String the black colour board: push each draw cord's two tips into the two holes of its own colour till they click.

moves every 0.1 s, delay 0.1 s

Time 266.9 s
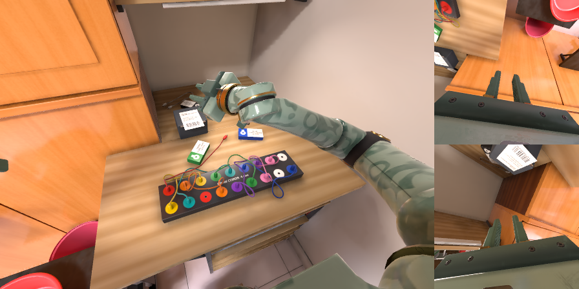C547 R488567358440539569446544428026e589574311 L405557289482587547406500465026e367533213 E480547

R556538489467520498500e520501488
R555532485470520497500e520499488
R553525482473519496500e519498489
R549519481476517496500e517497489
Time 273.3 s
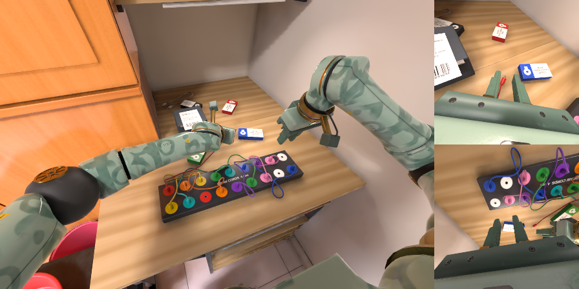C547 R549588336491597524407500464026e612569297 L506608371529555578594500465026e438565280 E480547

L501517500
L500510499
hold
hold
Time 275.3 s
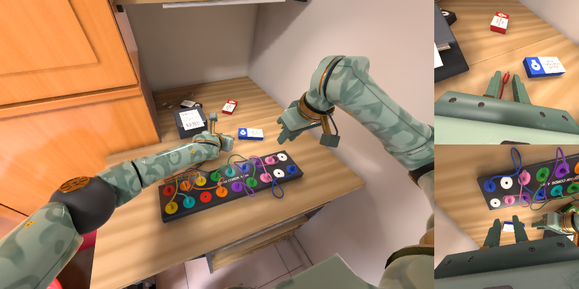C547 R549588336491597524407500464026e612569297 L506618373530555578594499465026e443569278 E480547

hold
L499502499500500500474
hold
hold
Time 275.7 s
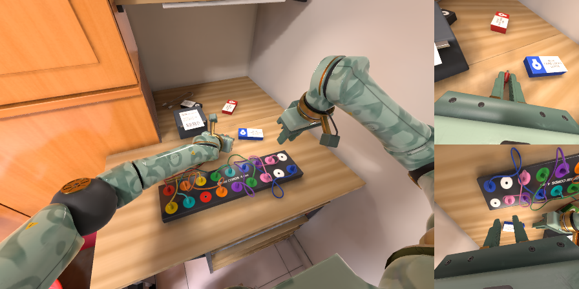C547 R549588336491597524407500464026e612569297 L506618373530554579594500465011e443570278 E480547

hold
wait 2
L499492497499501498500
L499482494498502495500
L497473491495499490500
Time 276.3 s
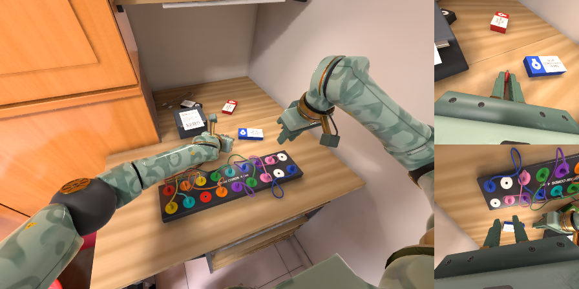C547 R549588336491597524407500464026e611569297 L506616372531554578593497464010e439568278 E480547

L496471487490495486500
L495471481485492482500
L494473475481490481500
L492477470477489482500
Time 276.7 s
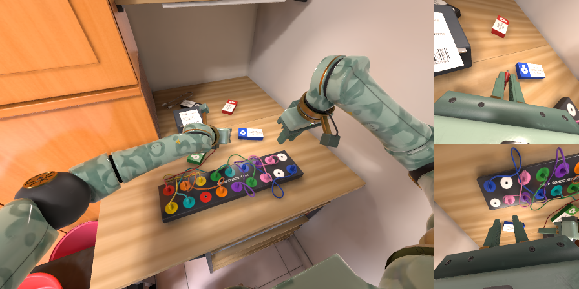C547 R549588336491597524407500464026e612569297 L505605366538558572592472474010e428564278 E480547

L491480465475489484500
L491486462474489486500
L491491462473489488500
L490494461472488489500
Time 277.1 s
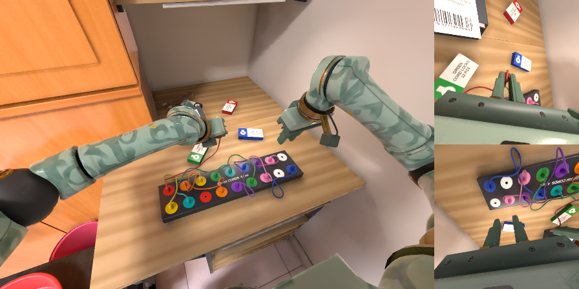C547 R549588336491597524407500464026e612569297 L501597351542571556585447503010e419560277 E480547

L490496461471488491500
L490498461471488493500
L491500461471488494500
L491501462470488496500
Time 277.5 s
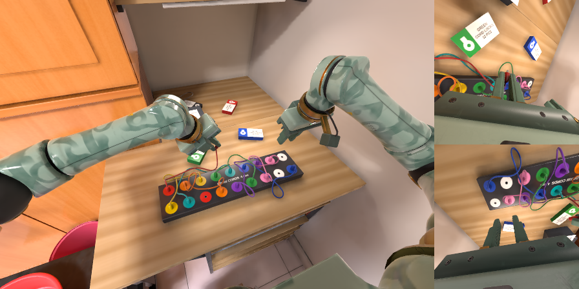C547 R549588336491597524407500464026e612569297 L497596335545583532574445540011e413556276 E480547

L490501462470488497500
L490502463470488498500
L491504464470488498500
L492505466471489499500
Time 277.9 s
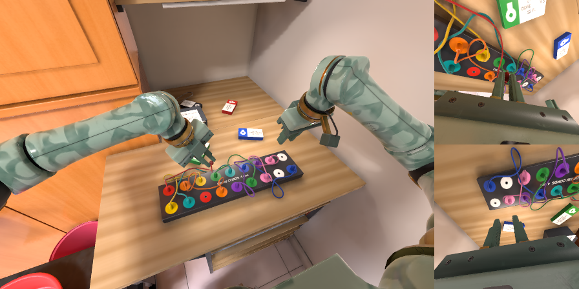C547 R549588336491597524407500464026e612569297 L493597320547588503561465571011e409552275 E480547

L492508469473490500500
L493513474478493501500
L495518478483495502500
L497518487490497502500
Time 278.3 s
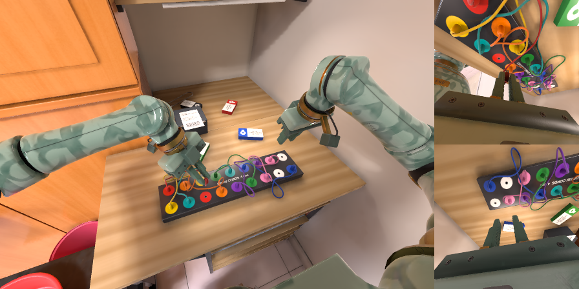C547 R549588336491597524407500464026e612569297 L491601308548585478551493586011e408554274 E480547

L499515495495498502500
L500509499
hold
L500500500500500500500
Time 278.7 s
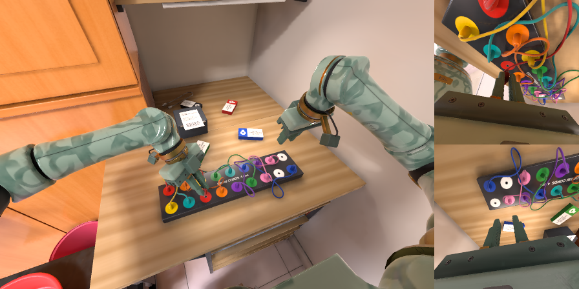C547 R549588336491597524407500464026e612569297 L490606306547584474549500587011e409556273 E480547

hold
hold
L500503499499500500500
L500506498498500500500
L500506499498500500500
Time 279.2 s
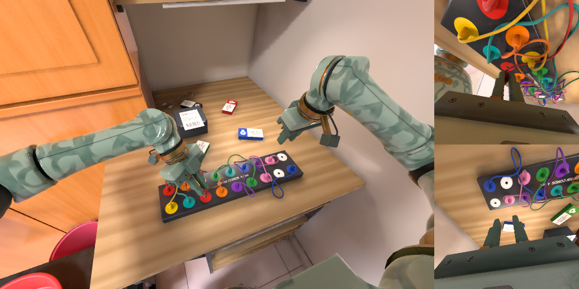C547 R549588336491597524407500464026e612569297 L490608305547584472549501587011e409557274 E480547

L500505500
L500504499
L500504499
L500505499
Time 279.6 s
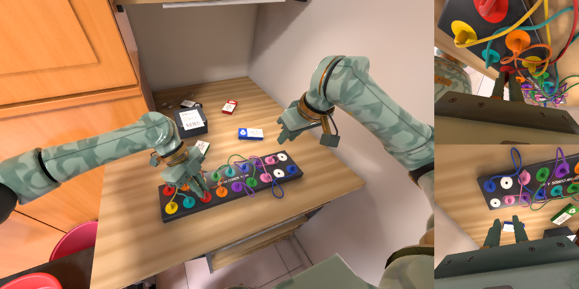C547 R549588336491597524407500464026e612569297 L490610305547584472549502587011e410558273 E480547

L500507499500500501500
L499509499
L499510498500500502500
L499512498
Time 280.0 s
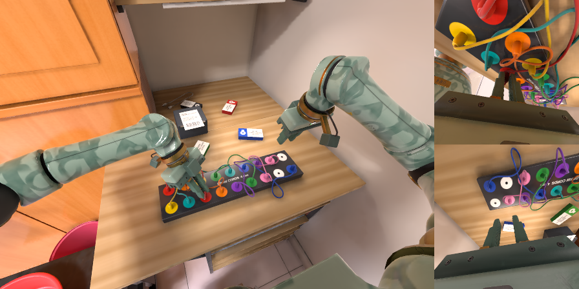C547 R549588336491597525407500464026e611569297 L490611306547583472549502587011e410559274 E480547

L499513498
hold
hold
L499505499
L499502499500501501500
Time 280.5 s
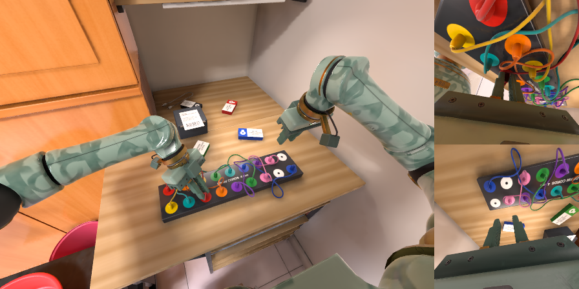C547 R549588336491597524407500464026e611569297 L490612306547583472549502587011e410560273 E480547

L500500500
L500498500500500500500
hold
hold
hold
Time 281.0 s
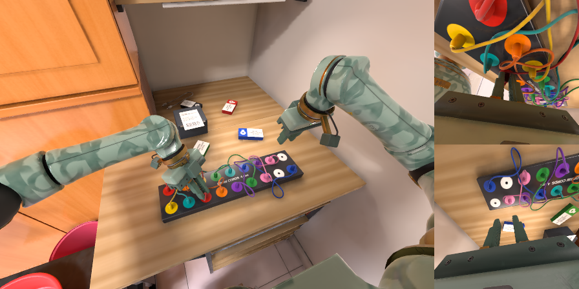C547 R549588336491597524407500464026e612569297 L490612305547584471549502587011e410559273 E480547

hold
hold
L500498500500500500511
hold
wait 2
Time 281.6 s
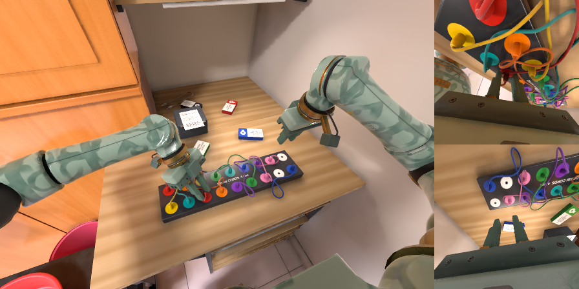C547 R549588336491597524407500464026e612569297 L490611306547584471549502587022e410559273 E480547

R497492501 L496494501500499500504
R492480503501501501500e498479513 L490484504500497500500
R485465506504501502500 L485476505501492500500
R480454508508500503500 L482474504501486500500
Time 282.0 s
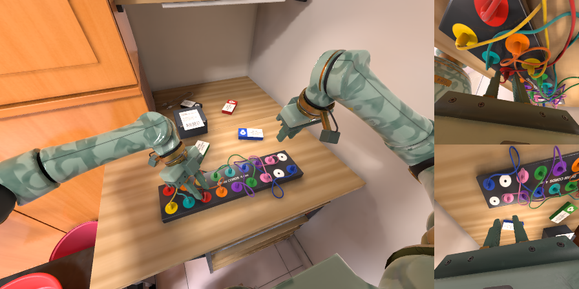C547 R546582337490596526406500465026e610562302 L487607307548584473546502589026e406556272 E480547

R477448509510500504500e488467523 L480474501500481500500e470480485
R476445510511500504500e486462522 L476473499500476500500
R478447510511500504500e486463518 L472473497500473501500
R480451508510500504500e486468515 L469474495500471501500
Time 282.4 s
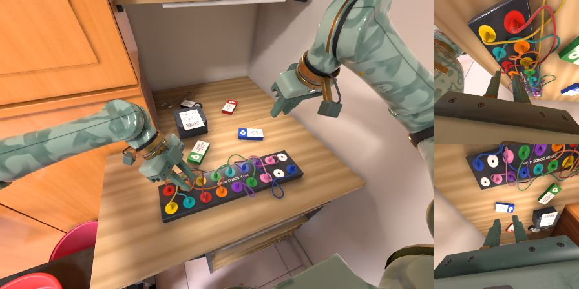C547 R537561341486591539406500465026e604547311 L478596307553584489517501599026e392547264 E480547

R483458507507500503500e486471512 L468474495500470501500
R486465506504500502500e487472509 L467475495500470500500
R490475504e490479506 L466475496500470500500
R495488501 L467476495500471501500
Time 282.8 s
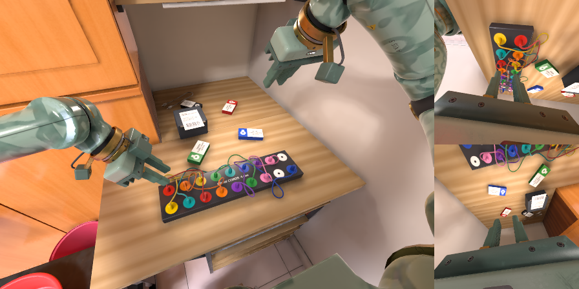C547 R530544344483587546406500465026e599535315 L464585305552584514473501596026e379537249 E480547

L467476496499471501500
L466476496499470501500
L467476496499470501500
L467476495500470501500
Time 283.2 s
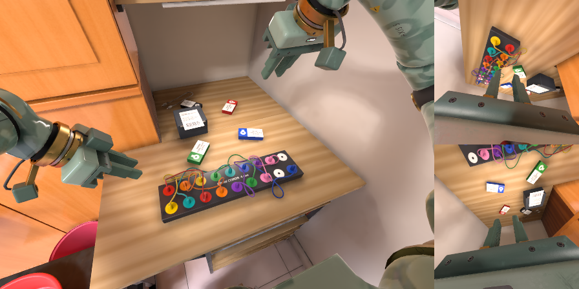C547 R529542344482587547406500465026e599535315 L450575303541585534435501576026e373529235 E480547

L466476496499470501500
L466477496499470501500
L466477496499470501500
L466476496499470501500
